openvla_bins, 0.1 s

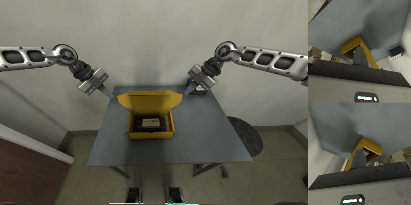R 159 -49 496, -45 61 65, 61 75 -27, 0. L -203 -32 480, 43 58 69, 61 -75 25, 0. Base. Head 0 48. Camera 1309, 0 -67 -74

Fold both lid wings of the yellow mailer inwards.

124 128 128 128 128 128 0 135 127 129 126 128 127 1 128 128 128 128 128
